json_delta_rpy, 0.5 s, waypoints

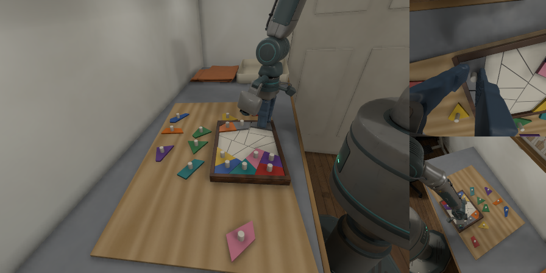R 424 30 45, 1 3 -100, 2 100 3, 19. Base. Camera 222 606 428, 52 -62 -59, -80 -59 -8

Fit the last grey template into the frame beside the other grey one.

{"arm": {"position": {"x": 0.4, "y": -2.0, "z": 23.3}, "rotation": {"roll": -0.2, "pitch": 0.1, "yaw": 0.3}}, "base": {"forward": 0.2, "left": -0.2, "turn_left": 0.0}}
